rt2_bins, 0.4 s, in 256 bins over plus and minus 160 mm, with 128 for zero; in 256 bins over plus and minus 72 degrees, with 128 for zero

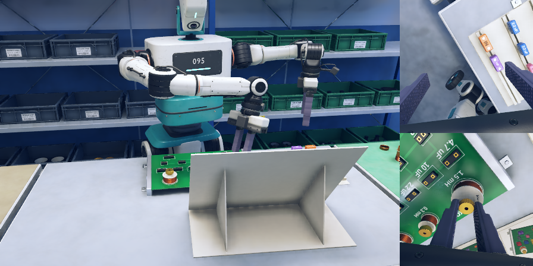R 464 11 896, 13 -28 -95, 90 43 0, 26. L 330 390 957, 0 0 -100, 80 -60 -1, 128. Base. Camera 1311 -487 1423, -85 36 -40, 39 92 0

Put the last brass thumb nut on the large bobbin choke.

0 128 128 124 128 128 128 172 128 128 128 128 128 128 0 128 128 128
